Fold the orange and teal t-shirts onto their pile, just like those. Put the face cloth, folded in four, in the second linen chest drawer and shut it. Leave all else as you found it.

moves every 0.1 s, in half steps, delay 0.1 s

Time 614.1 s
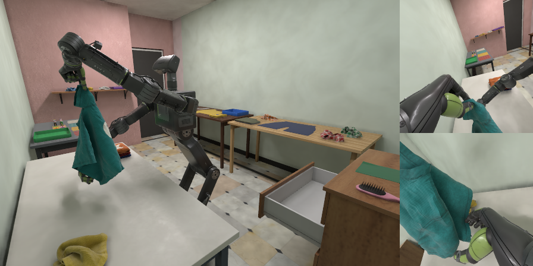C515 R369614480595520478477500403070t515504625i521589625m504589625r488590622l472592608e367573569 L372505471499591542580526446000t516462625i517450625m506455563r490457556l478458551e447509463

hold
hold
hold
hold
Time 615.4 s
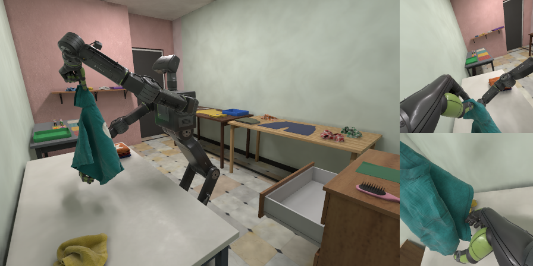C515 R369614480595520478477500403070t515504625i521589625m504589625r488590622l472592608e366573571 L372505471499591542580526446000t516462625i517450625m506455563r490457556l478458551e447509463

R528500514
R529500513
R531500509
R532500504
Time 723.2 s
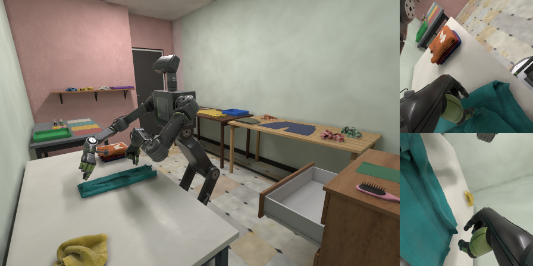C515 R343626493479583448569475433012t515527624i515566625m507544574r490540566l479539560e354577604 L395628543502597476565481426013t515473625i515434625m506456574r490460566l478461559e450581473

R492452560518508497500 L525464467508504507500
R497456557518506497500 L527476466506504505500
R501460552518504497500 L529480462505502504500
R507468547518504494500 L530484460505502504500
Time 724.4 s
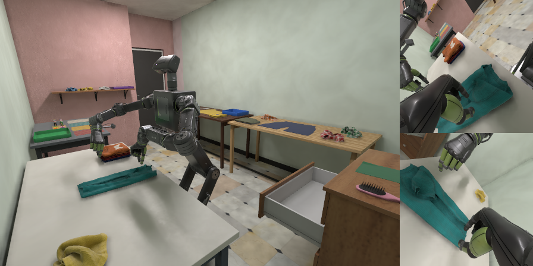C515 R348607527486598484561496421012t515527624i515566625m507544574r490540566l479539560e344554627 L413615517490599489561497421013t515473625i515434625m506456574r490460566l478461559e488565453

R525490531511502495500 L527498466502502503500
R516494518 L516498478
R508496507502500499500
R501498502
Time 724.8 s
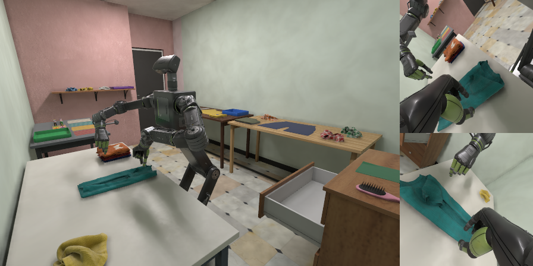C515 R353605533489599491560500420012t515527624i515566625m507544574r490540566l479539560e344550630 L418615510488599491560500420013t515473625i515434625m506456574r490460566l478461559e499560452

hold
hold
hold
hold
L502498503
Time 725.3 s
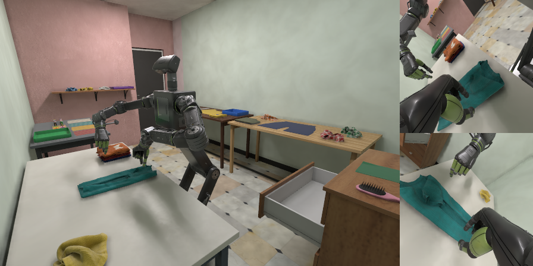C515 R353605533489599491560500420012t515527624i515566625m507544574r490540566l479539560e344550630 L418615509488599491560500420013t515473625i515434625m506456574r490460566l478461559e498560452

hold
hold
hold
B496500500
B485500499
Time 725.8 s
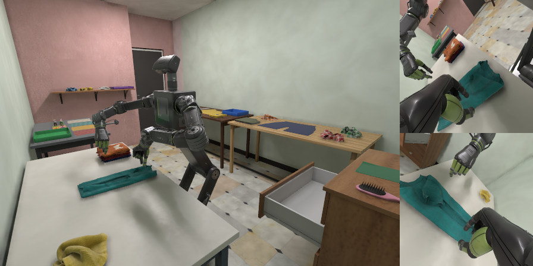C515 R353605533489599491560500420012t515527624i515566625m507544574r490540566l479539560e344550630 L418615510488599491560500420013t515473625i515434625m506456574r490460566l478461559e498560452

L504498502500500500500 B473500498
B470500498
B479500499
hold
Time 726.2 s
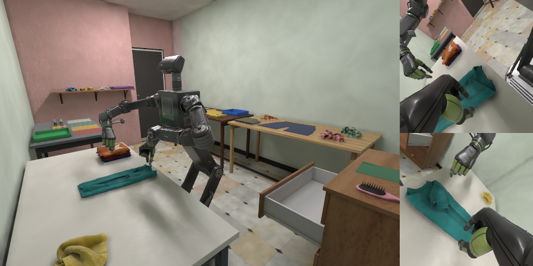C515 R362604541488599491560500420012t515527624i515566625m507544574r490540566l479539560e352550636 L427615517488599491560500420013t515473625i515434625m506456574r490460566l478461559e506560457

hold
hold
hold
hold
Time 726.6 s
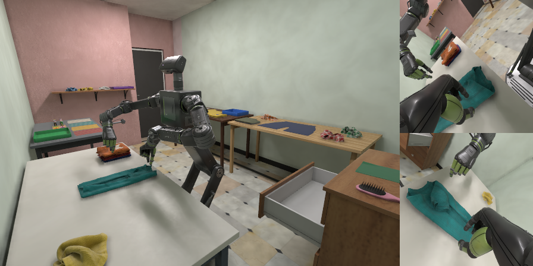C515 R361606540489599492560500420012t515527624i515566625m507544574r490540566l479539560e353550637 L425615516489599492560500420013t515473625i515434625m506456574r490460566l478461559e506560458

hold
hold
hold
hold
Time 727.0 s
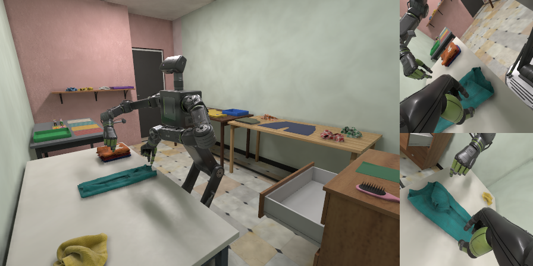C515 R362605541488599491560500420012t515527624i515566625m507544574r490540566l479539560e353550637 L427615517488599491560500420013t515473625i515434625m506456574r490460566l478461559e507560458

hold
R530504510498500504500 L502502506498500504500
R561512522494500509500 L501504512493500508500
R577518531491500511500 L501508514493500510500
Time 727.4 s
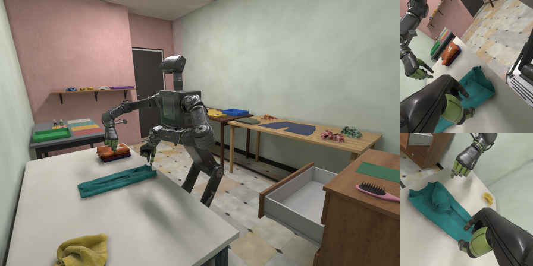C515 R366606541487599490560500420012t515527624i515566625m507544574r490540566l479539560e354550638 L426616517487599490560500420013t515473625i515434625m506456574r490460566l478461559e507560458

R581524530491500511500 L499510516491500511500
R583530529491500511500 L499516516489500513500
R579532527489500513500 L497518517489500513500
R575536525491500514500 L496520518491500514500
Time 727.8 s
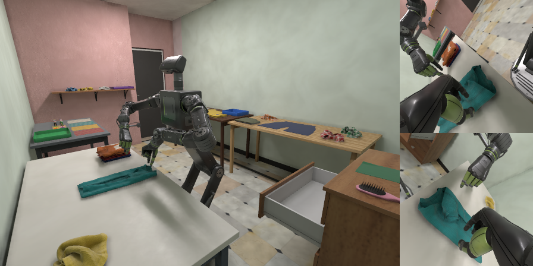C515 R381611547479597485559500420012t515527624i515566625m507544574r490540566l479539560e356554645 L426618519480597484560500420013t515473625i515434625m506456574r490460566l478461559e507564460

R571538522491500514500 L497522517489500515500
R560540518491500514500 L499524518491500514500
R548540515489500513500 L499524518492500513500
R537542510493500510500 L499528516493500510500
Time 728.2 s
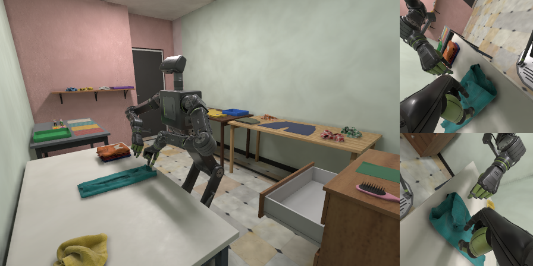C515 R396620552469592477559500419012t515527624i515566625m507544574r490540566l479539560e360563647 L424624523469592477560500420013t515473625i515434625m506456574r490460566l478461559e507570463

R530542508495500506500 L498530514495500506500
R525542507496500505500 L499530513496500505500
R519540506496498505500 L501530512496500505500
R512538503496498505500 L501528512496500505500
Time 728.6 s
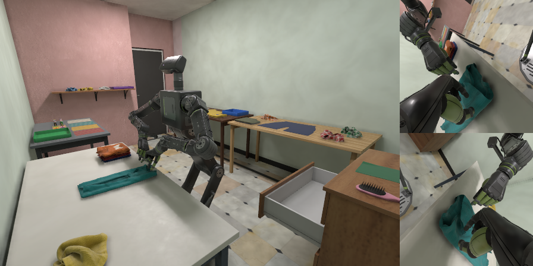C515 R402629553465590474559500419012t515527624i515566625m507544574r490540566l479539560e365573648 L424630526464589473560500420013t515473625i515434625m506456574r490460566l478461559e508577466

R508532501498500504500 L500524510
R506518501 L499514506498500501500
R501504502498500501500
hold
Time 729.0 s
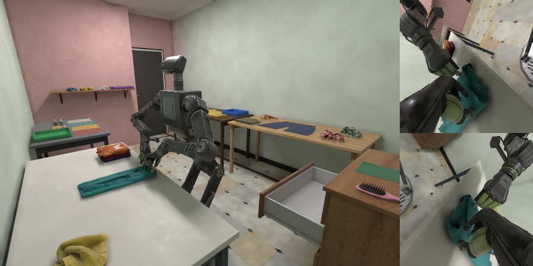C515 R404635553463588472560500420012t515527624i515566625m507544574r490540566l479539560e368577649 L423635527463588472560500420013t515473625i515434625m506456574r490460566l478461559e509580469

hold
hold
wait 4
R503508500 L501506502
R506522498 L501522502
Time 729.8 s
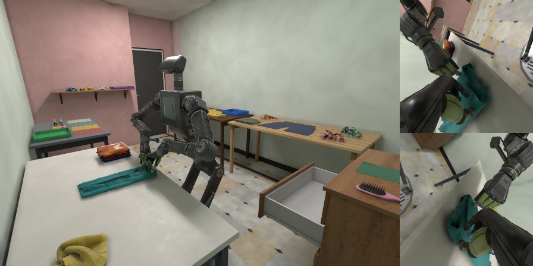C515 R404635553462588472560500420012t515527624i515566625m507544574r490540566l479539560e368577649 L423635527463588472560500420013t515473625i515434625m506456574r490460566l478461559e508580469

R509534499 L502534503
R509536499 L502536503
R507530500 L502528503
R504518502 L501516502
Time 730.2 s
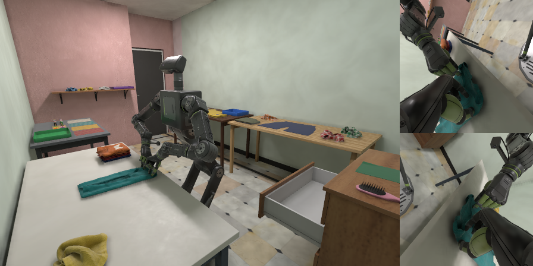C515 R405641553462588472560500420012t515527624i515566625m507544574r490540566l479539560e370581649 L424641527463588472560500420013t515473625i515434625m506456574r490460566l478461559e509583471

L501510502
R501508504i500503501
R500506503 L503506500
Rt500500501i500503501 Lt502499500
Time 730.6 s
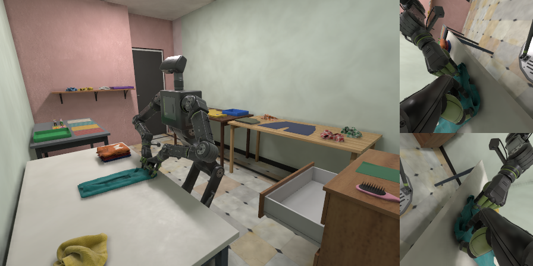C515 R405642552462588471560499420012t515527624i515564625m507544574r490540566l479539560e371581649 L423643528462588472560500420013t514473624i515435625m506456574r490460566l478461559e509584471

Ri500504501 Li500498501
R500504503 L503504500
Lt503499500i500497501
Ri500504501
Ri500505501
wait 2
Rt500507499i500496500 Lt501494500i500504500
R501506502 Li501505500
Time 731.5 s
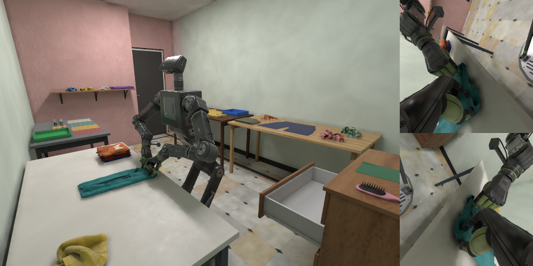C515 R405642552462588471560499420012t515527625i515566625m507544574r490540566l479539560e371581649 L423643528462588472560500420012t514473624i515435625m506456574r490460566l478461559e509583471

Ri501495500 L501506502i501505500
R500504503t500504500i501494500 Lt501495500i501506500
Rt500504500i501494500 L502504499t501495500i501507500
R500506503t500504500i501493500 Lt501494500i501507500
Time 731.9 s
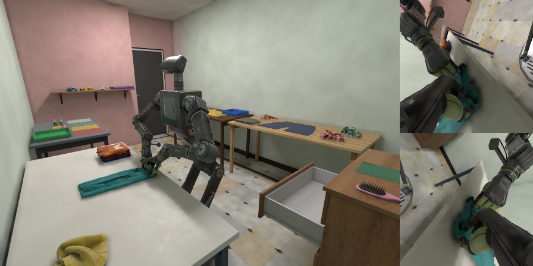C515 R406642552463588471560499420005t515533624i515563626m507544574r490540566l479539560e371581648 L423642528462588472559501420006t514468625i515438626m506456574r490460566l478461559e509584472

Rt500505500i501492499 Lt501494499i501509499
Rt500505500i501491499 L503508498t501493499i502510498
Rt501505500i501495499 Li501505499
R496506505t501506500 L503506498t501494500
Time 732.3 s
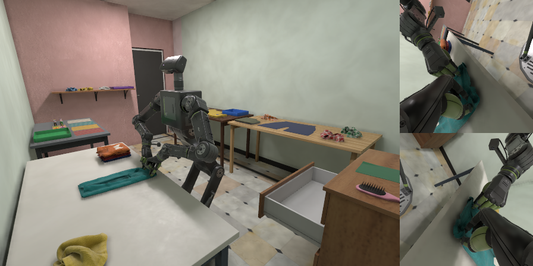C515 R406642552463588471560499420000t514537625i516559627m507544574r490540566l479539560e371582648 L423642528462588472559501420000t514464625i516442627m506456574r490460566l478461559e509584472

Rt501507500 Lt501493500
Rt501507499 Lt502484494i503519493m500500499r500500499l501500499
Ri501494499 Lt504470486i506534485m500500497r500500497l501500497
Rt502517493i504480493m500500499r500500499l500501499 Lt506462477i509543475
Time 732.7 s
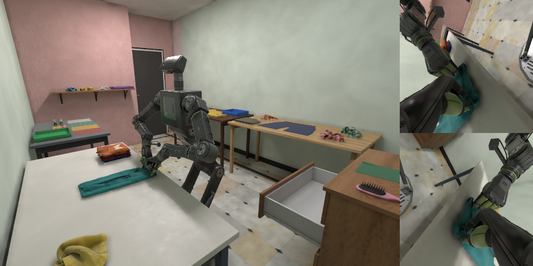C515 R406642552463588471560499420000t515541626i515559627m507544574r490540566l479539560e371581648 L423642528462588472559501420000t514460625i516444626m506456574r490460566l479461559e509584472

Rt504530485i507466484m500500497r500500497l500500497 Lm500500497r500500497l501500497
R498506504t506539477i509457475l501500497 Lm500500497r500500497
R498506504m500500497r500500497l501500497 Lm500500497r500500497l500500498
Rm500500497r500500497l501501497 L502506499m500500497r500500497l500500498
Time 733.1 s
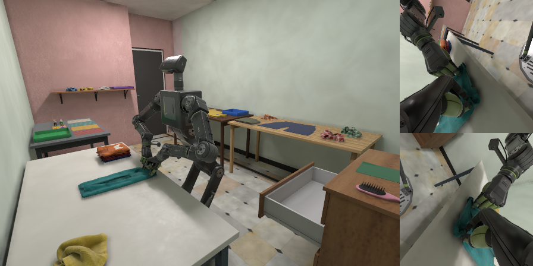C515 R406642552463588471560499420000t514544625i516558627m507544571r490540563l479539557e371581648 L423642528462588472559501420000t514460625i516446626m506456570r490460562l479461556e509584472

R498506501m500500497r500500497 Lt506461478m500500497r500500497l500500498
R500506500m500500497r500500497l500500498 L500506500m500500497l500499498
Rt506538478m500500497r500500497l500500498 Lm500500497r500499498l500499498
R500506500m500500497l500500498 L500506500m500500497
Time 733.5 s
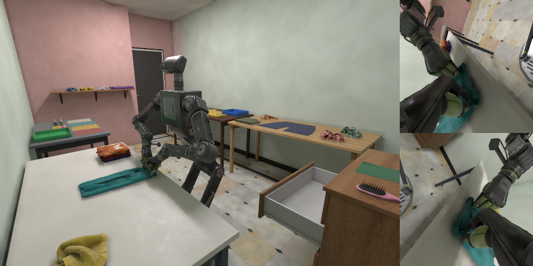C515 R406642552462588471560499420000t514544624i516558627m507544567r490540560l479540554e371582648 L423642529462588472559500420000t514460625i516446626m506456566r491460558l479460553e509584472

R500504500m500500497r500501498l500501498 L500506500l500499499
R500504500m500500497 L501506502m500499498r499499499
R500506500m500501498 L501504502l500499499
Rr499501499l500501499 Lr499499499
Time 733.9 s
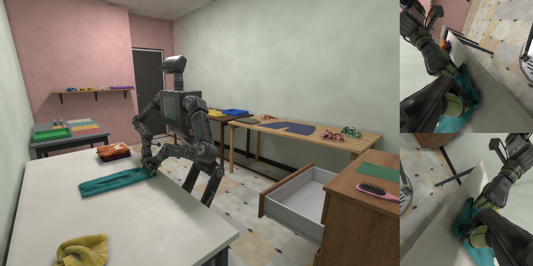C515 R406642552462588471560499420000t514544624i516558627m507544564r491541557l479541552e371582648 L423642529462588472559500420000t514460625i516446626m506455563r490459557l478459551e509584472

L500506500r500498499
R498504501r499501499
Rr500502499
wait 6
R500502500 L502502499
R500486500505500496500 L502486499502500496500
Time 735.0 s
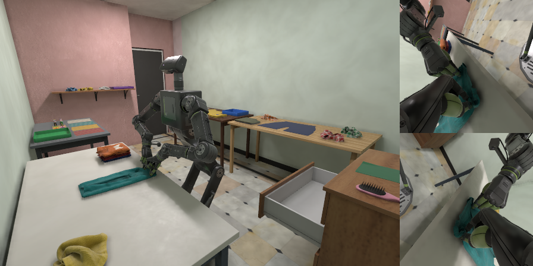C515 R406642552462588471560499420000t514544624i516558627m507545563r490543556l478542551e371582648 L423642529462588472559500420000t514460625i516446626m506455562r490457556l478458551e508584472

R497468500507500492500 L500468497506500491500
R496452498509500491500 L498450497507500490500
R498444497510500490500 L496442498507500490500
R498438497511500487500 L497438500509500489500
